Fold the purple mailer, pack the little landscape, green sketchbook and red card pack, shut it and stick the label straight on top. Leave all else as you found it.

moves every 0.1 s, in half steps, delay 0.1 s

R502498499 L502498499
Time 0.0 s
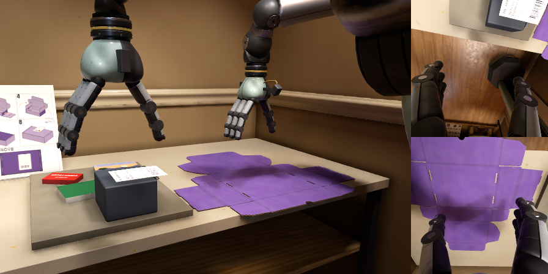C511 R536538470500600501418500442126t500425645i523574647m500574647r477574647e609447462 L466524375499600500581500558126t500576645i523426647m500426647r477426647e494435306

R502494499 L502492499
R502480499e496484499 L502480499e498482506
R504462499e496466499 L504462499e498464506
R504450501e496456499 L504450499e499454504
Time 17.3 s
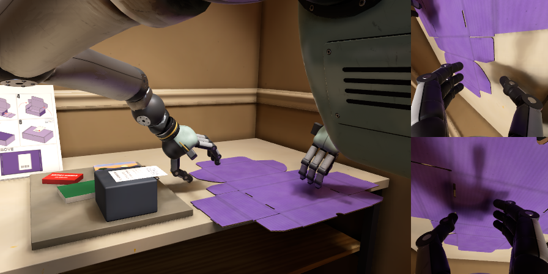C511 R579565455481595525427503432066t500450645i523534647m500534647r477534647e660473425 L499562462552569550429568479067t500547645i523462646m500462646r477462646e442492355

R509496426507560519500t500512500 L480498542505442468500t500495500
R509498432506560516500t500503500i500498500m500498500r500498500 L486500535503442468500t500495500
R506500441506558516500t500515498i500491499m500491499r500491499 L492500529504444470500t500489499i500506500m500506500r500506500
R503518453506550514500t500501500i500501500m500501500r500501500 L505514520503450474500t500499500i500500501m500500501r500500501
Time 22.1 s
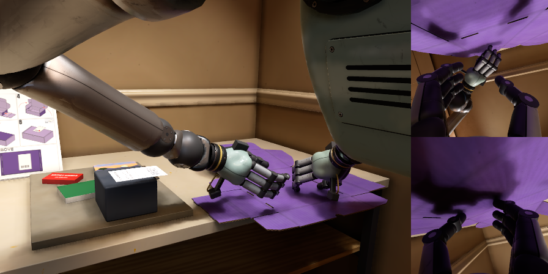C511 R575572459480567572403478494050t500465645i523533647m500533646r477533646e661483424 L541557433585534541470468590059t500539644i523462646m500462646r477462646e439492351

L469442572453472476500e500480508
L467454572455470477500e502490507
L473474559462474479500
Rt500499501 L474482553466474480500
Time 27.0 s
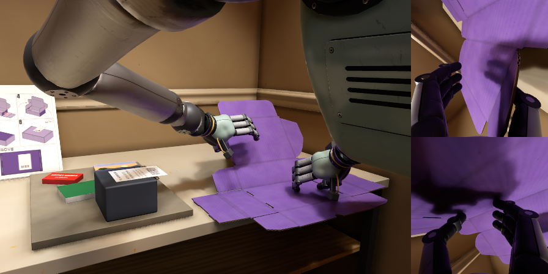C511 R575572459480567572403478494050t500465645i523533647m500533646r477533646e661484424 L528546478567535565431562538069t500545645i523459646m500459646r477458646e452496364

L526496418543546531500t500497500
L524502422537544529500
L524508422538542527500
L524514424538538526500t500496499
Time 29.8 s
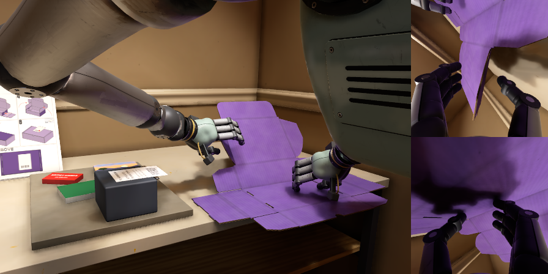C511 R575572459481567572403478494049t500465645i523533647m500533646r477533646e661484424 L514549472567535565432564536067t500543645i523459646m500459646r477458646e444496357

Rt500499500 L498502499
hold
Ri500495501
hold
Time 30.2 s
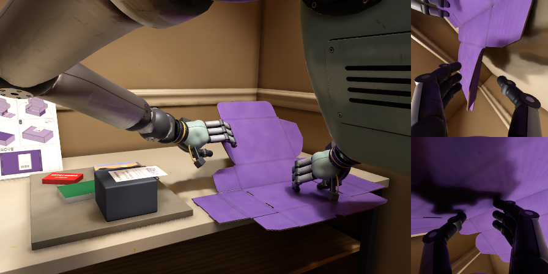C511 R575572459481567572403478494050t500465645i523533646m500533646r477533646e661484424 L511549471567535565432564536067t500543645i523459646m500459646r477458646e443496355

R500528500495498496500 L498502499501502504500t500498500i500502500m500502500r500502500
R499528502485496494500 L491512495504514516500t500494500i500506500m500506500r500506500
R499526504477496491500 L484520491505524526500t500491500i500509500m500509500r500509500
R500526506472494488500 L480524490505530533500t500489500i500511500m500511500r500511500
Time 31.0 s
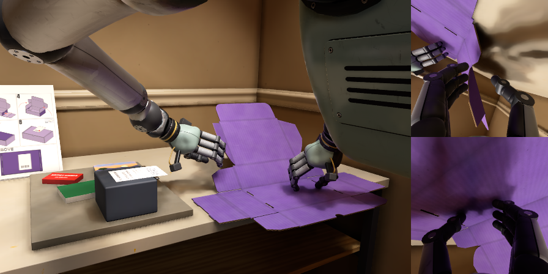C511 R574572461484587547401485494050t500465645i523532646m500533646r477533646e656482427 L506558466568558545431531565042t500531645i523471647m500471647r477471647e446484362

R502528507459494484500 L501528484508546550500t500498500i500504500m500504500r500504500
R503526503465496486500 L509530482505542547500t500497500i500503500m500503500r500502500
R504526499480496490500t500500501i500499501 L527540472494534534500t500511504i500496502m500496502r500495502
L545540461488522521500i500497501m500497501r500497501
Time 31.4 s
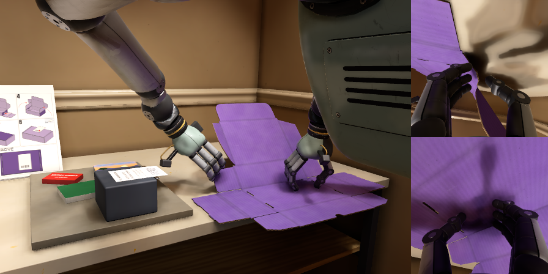C511 R573573463492597521400493495050t500465645i523532646m500533646r477533646e647479432 L506565462556578527449506586025t500520643i523478646m500478646r477477646e455472371

R506524493501498498500 L553510445501510513500
L553476438515502506500
L553468446512500501500
Ri500499502 L557474468
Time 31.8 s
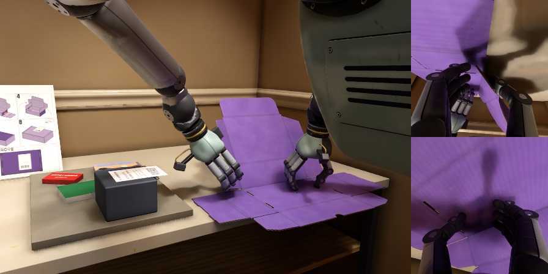C511 R574573463493598520400494495049t500466645i523532646m500533646r477533646e645479432 L517565450551582526455500589034t500527645i523475647m500475647r477475647e455467371

L560480494
Ri500500502 L559486513
L553492526t500499500
L545498532
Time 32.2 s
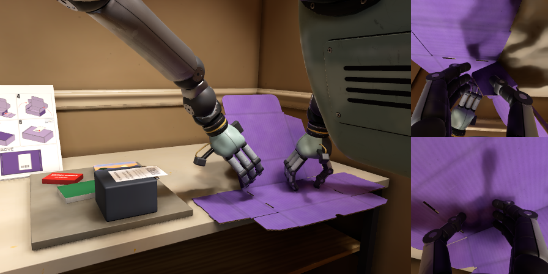C511 R574573463493598520400494495049t500465645i523532647m500533646r477533646e646479432 L530562450551582526455500589035t500528645i523475647m500475647r477475647e457465373

Ri500501501 L538504536
L531510538t500499500
Rt500499501 L525518536
L516520532
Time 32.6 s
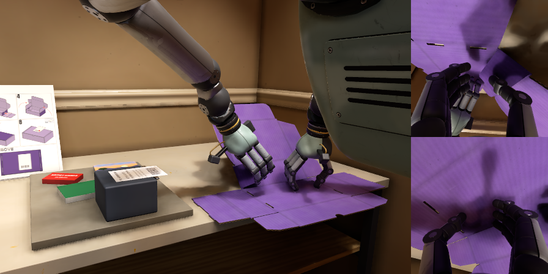C511 R574573463493598520400494495049t500466645i523532647m500533646r477533646e646479432 L537563458551582526455500589034t500526645i523475647m500475647r477475647e466468379

L507514519
L496502501
L480484467
L461474441
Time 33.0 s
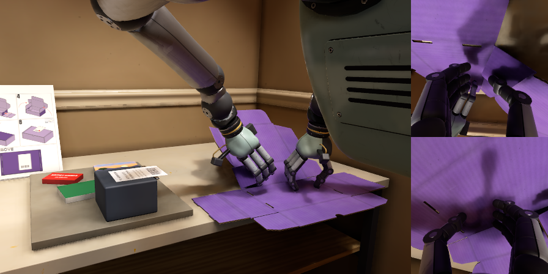C511 R574573463493598520400494495049t500466645i523533646m500533646r477533646e646479432 L538565460551582526455500589033t500526645i523475647m500475647r477475647e470471381

L441480431
Rt500498500 L438494426501500504500t500501500e433470452
Ri500501501 L461504404501496525500
Rt500498500 L492508381504492545500
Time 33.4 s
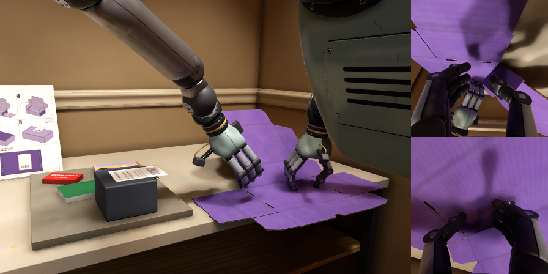C511 R574573463493598521400494495049t500465645i523532646m500533646r477533646e646479432 L526562444548584527454497589033t500526645i523475647m500475647r477475647e455464371

R508524494i500502502 L517510374505490555500
L531516371506490558500e593448552
Rt500498501i500502502 L543520377507492556500e642458572
L546528390506492552500e669504578
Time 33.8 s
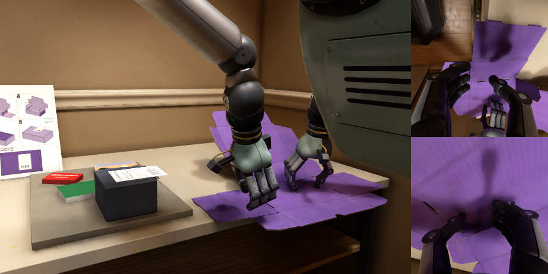C511 R574573463493598520400494495049t500466644i523532646m500533646r477533646e646479432 L529565417510594533453475585034t500527645i523475647m500475647r477475647e462452374

Ri500502502 L538552417513490548500e671566572
Ri500502502 L530568446522492540500e674596554
Ri500502502 L509552492523496527500
L488524534520500516500
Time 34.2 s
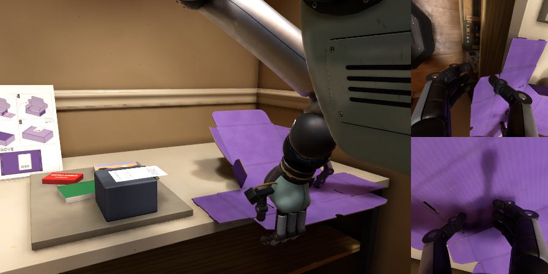C511 R574573463492598520400493495049t500466645i523533646m500533646r477533646e646479432 L536576401480588544460452578034t500527645i523475647m500475647r477475647e497461388

Rt500497502 L480484540510500507500
L490450520
Rt500496502 L504434516494500498500
L514438523489500495500r500501500
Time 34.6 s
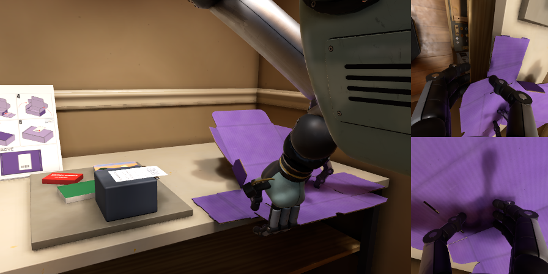C511 R574573463493598520400494495049t500466645i523533647m500533646r477533646e646478432 L533570408476584549463445575034t500527645i523475647m500475647r477474647e502461388

L526448532488500492500
Rt500496501i500503502 L537462538487500494500r500503499
L548478535491500495500
L555494526r500503499
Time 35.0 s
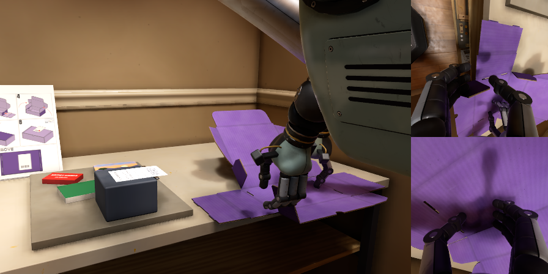C511 R574573463493598520400494495049t500466645i523532647m500533646r477533646e645478432 L539560415479589541460454579034t500527645i523475647m500475647r477474647e497453387

L553508519502500501500r500503500
Rt500496500 L549518516508500502500e563516506
L542524514510500503500
Ri500504501 L534528512509500505500e549532504
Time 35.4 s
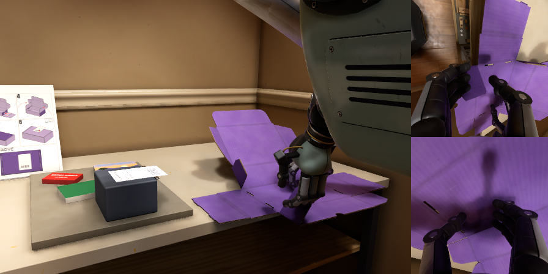C511 R574573463493598520400494495049t500466645i523532647m500533646r477533646e645479432 L551562419478588543461452578034t500527645i523475647m500475647r477477646e507455388

L521520506r500499500e526530503
Le506514502
Rt500495501 Lr500498500
hold
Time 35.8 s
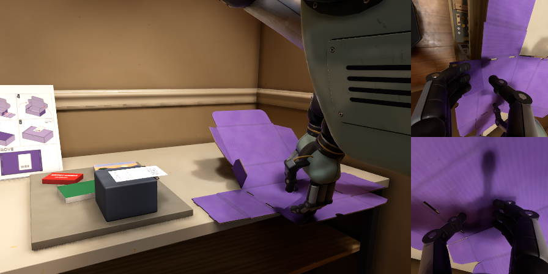C511 R574573463492598520400493494049t500466644i523533646m500533646r477533646e646479432 L554565421477586546462449577034t500527645i523475647m500475647r477477646e514460388

L500502500r500497501
hold
Rt500495501 L498498499r500497501
L474482488499500498500
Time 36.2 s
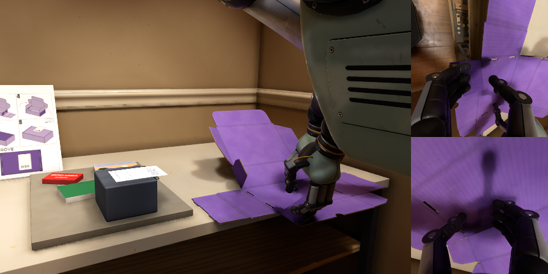C511 R574573463493598520400494494049t500466644i523533646m500533646r477533646e646479432 L554566421477586546462449577034t500527645i523475647m500475647r477476647e514460388

Rt500494502 L445464476495500496500
L420472467498500499500r500498500e436448490
L408492459503500503500r500499500e449452488
Ri500504502 L400504457507498504500r500501500e449476490
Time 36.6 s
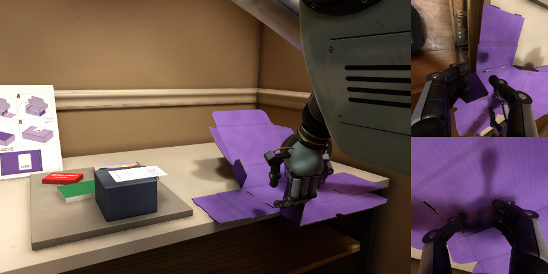C511 R574573463493598520400494495050t500465645i523532646m500533646r477533646e645479432 L541561415478586545461450577034t500527645i523475647m500475647r477474647e504453387

L401512461511498505500e454494493
L397520468512500508500
L400526471514500508500
Ri500505502 L425550479512498508500
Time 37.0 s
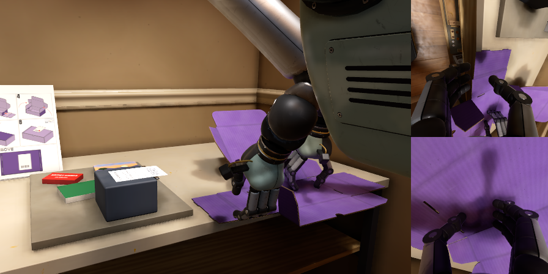C511 R574573463493598521400494495049t500466645i523532646m500533646r477533646e645479432 L519564407474581552464442573034t500527645i523475647m500475647r477475647e494451386

L457576490511500505500e498584514
L472564519507500504500e482564505
L470530548e469506493
Rt500494501 L477474545e470454487
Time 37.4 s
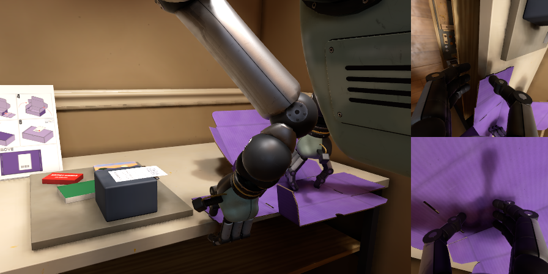C511 R574573463493598520400494494049t500466645i523532646m500533646r477533646e645479432 L509576409471576558465436568034t500527645i523475647m500475647r477475647e490463387

L493424525e480420482
Ri500506502 L512402518497500497500
L522402525493500496500
L538406536489500495500r500501499
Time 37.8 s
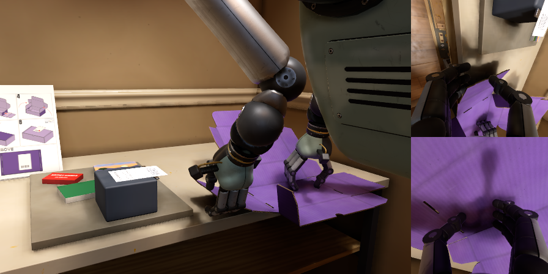C511 R574573463493598520400494494050t500465645i523532647m500533646r477533646e645479432 L509561415472578556465437569034t500527645i523475647m500475647r477473647e485449383

L554414545485500494500r500502499
L571428551482500491500r500503499e511454484
Ri500507502 L582444555480500490500
L587462554480500490500
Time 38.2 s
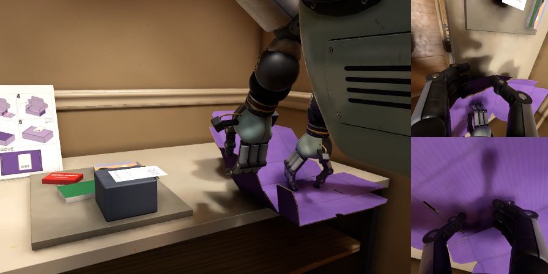C511 R574573463493598520400494494050t500465645i523532647m500533646r477533646e646479432 L521544424476585547462447576034t500527645i523475647m500475647r477474647e484435378

L583482545481500488500r500503499
L557494525484500489500
Rt500494501 L527500499490500493500
Ri500507502 L521500456495500496500r500501500
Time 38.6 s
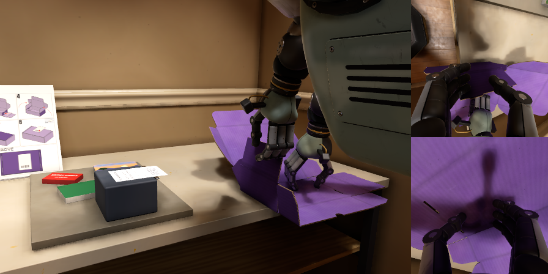C511 R574573463493598520400494494049t500466645i523533647m500533646r477533646e645479432 L536540431482592535459461582034t500527645i523475647m500475647r477477646e492436380

L533502414498502499500t500501500i500499500m500499500r500498501e513490498
L551510409506516502500t500505500i500495500m500495500r500494501e535488500
L568522428513532504500t500506500i500494500m500494500r500493501
Rt500495501 L583542465517538505500t500506500
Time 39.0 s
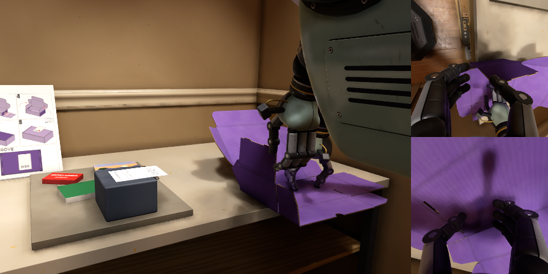C511 R574573463493598520400494494049t500466645i523533647m500533646r477533646e646479432 L545542416485591538466459585038t500529645i523473647m500473647r477474646e495434380

L587560502515538504500t500503500i500498500m500498500e576554526
L572582504513538504500t500501500e549590533
Ri500507502 L548600485514538502500e509626536
Rt500494501i500507502 L532610482513532499500e479656529
